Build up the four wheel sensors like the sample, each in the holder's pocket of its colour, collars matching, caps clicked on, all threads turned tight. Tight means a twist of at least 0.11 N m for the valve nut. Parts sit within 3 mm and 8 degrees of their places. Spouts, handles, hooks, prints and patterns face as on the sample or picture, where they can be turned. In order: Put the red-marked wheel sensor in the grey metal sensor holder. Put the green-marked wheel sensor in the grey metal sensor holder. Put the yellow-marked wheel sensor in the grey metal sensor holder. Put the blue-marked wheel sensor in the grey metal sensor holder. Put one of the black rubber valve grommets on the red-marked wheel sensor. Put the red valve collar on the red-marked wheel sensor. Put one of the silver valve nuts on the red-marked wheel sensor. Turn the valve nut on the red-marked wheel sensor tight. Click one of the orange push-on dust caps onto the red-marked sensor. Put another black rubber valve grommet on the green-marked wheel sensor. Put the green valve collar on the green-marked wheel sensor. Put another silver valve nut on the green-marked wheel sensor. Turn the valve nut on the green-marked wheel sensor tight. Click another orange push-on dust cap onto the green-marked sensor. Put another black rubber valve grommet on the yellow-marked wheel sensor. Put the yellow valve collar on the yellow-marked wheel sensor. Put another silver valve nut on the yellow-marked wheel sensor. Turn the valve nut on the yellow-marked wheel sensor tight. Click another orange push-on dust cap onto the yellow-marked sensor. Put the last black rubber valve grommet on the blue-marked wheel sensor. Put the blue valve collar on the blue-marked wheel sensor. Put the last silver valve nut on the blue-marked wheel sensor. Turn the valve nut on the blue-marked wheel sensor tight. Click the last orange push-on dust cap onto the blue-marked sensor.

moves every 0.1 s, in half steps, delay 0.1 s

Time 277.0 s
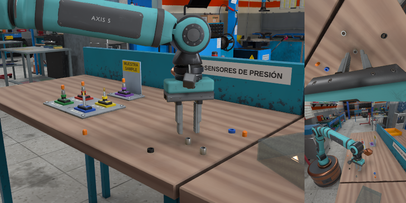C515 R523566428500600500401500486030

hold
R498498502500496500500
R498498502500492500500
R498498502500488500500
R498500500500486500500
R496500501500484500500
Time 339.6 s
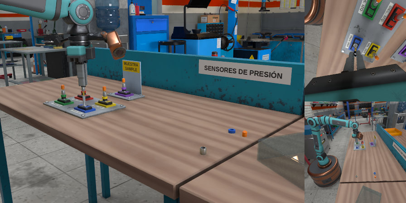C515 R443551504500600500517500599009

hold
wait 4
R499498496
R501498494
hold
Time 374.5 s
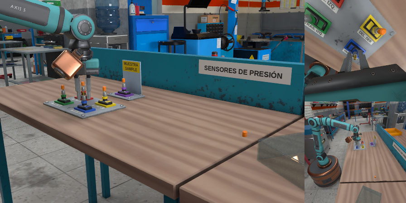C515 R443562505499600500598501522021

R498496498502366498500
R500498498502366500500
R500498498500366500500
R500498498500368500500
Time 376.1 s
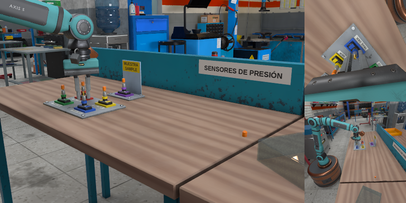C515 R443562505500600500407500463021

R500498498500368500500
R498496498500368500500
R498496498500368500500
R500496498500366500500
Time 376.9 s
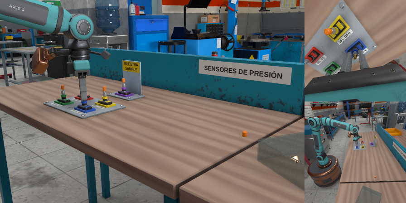C515 R443562505500600501530500405021

hold
hold
R498496498500500500479
hold
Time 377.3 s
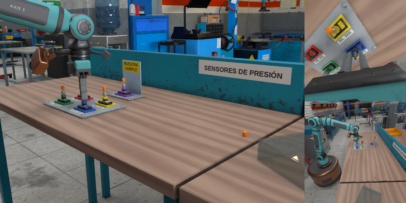C515 R443562505500600500532500405021

hold
hold
R498498498502508500500
R498498498502546500500
R500498498500590500500
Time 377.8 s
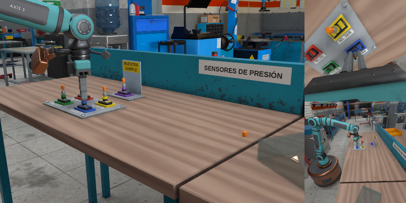C515 R443562505500600500532500405014

R500498498500620502500
R500498498500630502500
R498498498502634500500
R498498498502634498500
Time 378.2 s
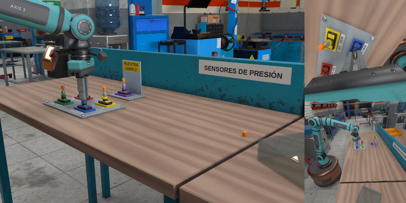C515 R443562505499600499470499405014

R498498498502634498500
R498498498502632500500
R500498498500632500500
R500498498500634500500
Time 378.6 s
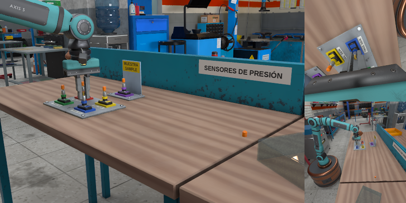C515 R443562505500600500409500458014

R500498498500634500500
R498498498500634498500
R498498498500632498500
R498498498500632498500
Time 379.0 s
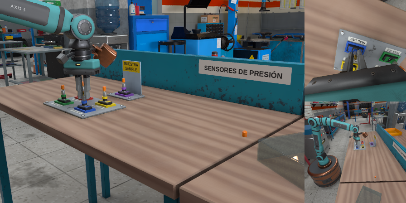C515 R443562505499600500407499538014

R500498498500634498500
R500498498500634500500
R500498498500634500500
R500498498500632500500
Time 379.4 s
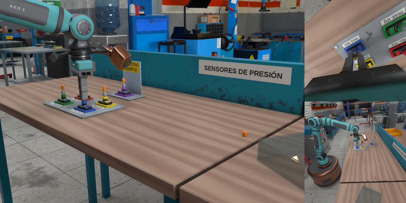C515 R443562505500600500465500594014

R498498498498632500500
R498498500498632500500
R498498500498634500500
R500498498500634500500
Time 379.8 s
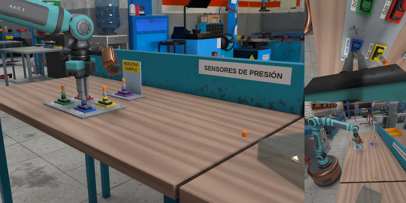C515 R443562505500600500544500590014

R500498498500634500500
R500498498500634500500
R498498498500634502500
R498498498500632502500
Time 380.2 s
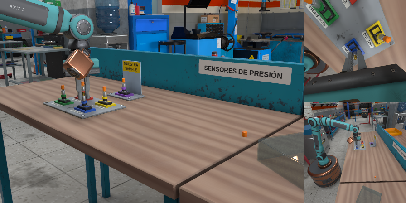C515 R443562505500600500596500528014

R500500498500632502500
R500500498500626500500
R500500498500588500500
R498500498500544500500
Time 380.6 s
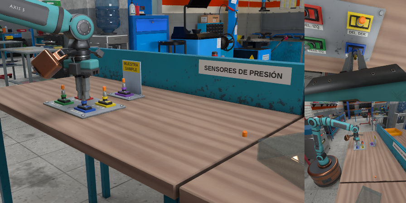C515 R443562505500600500586500450014

hold
hold
hold
R500500498500500500510
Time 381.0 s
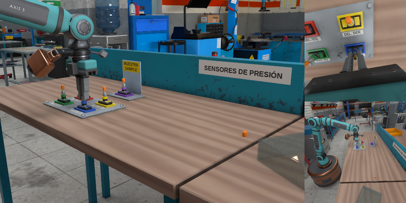C515 R443562505500600500575500434014

R500500498500500500508
R500498498500492500500
R498496498500454500500
R498496498500410500500
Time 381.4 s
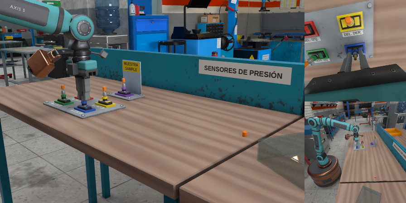C515 R443563505500600500575500434022

R498496498500378500500
R500496498500368500500
R500496498500366500500
R500498498500366500500
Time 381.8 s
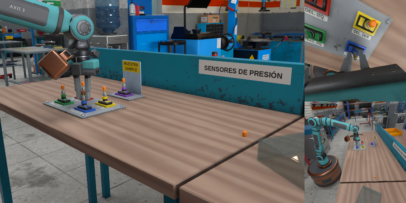C515 R443562505500600500600500492022

R498498498500366500500
R498498498500368500500
R498496498500368500500
R500496498502366500500
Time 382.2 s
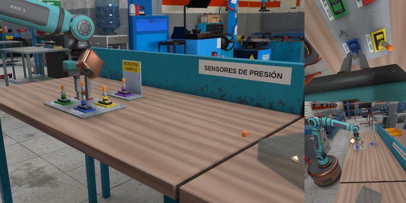C515 R443562505500600500580501560022

R500496498502366500500
R500498498502366500500
R498498498502368498500
R498498498502368498500
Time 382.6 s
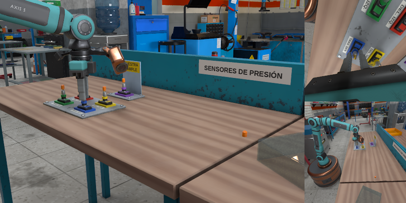C515 R443562505499600500500500600022

R498496498502368500500
R500496498500366500500
R500498498500366500500
R500498498500366500500
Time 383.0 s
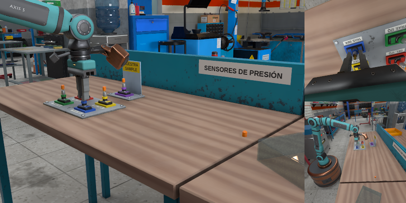C515 R443562505500600500427500569022

R500498498502368500500
R500496498502368502500
R500496498500366502500
R498496498500366500500
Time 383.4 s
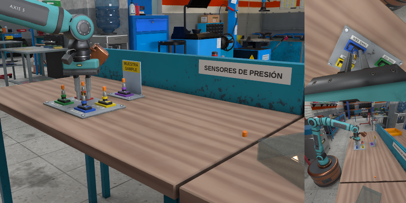C515 R443562505500600500400500493022

R498498498500366500500
R498498498500368500500
R500498498500368500500
R500498498500366500500
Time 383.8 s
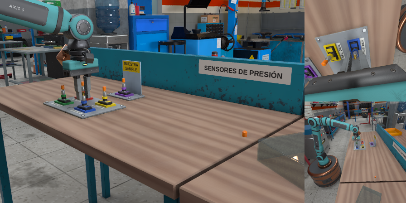C515 R443562505500600500430500429022

R500496498500366500500
R500496498498374500500
R500498498498412500500
hold
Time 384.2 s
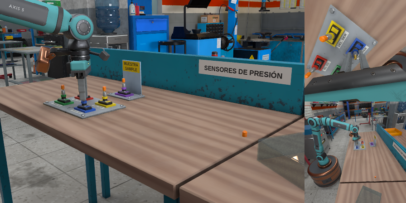C515 R443562505500600501504501400022

hold
R498496498
hold
R498496498500500500478
